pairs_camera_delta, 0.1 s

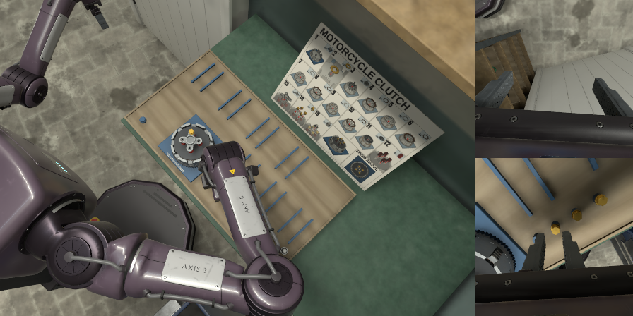R -48 80 997, -1 26 97, 22 94 -25, 23. L -436 -467 1081, -2 25 97, -39 -89 23, 110. Base. Camera 1056, 1 -26 -97

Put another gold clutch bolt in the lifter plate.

R: position x=+3 y=+4 z=+4 rotation rx=+0.0 ry=-1.0 rz=-3.4 | L: position x=+0 y=-1 z=+0 rotation rx=+0.1 ry=+0.0 rz=+0.0 | base forward=+0 left=+0 turn_left=+0.0
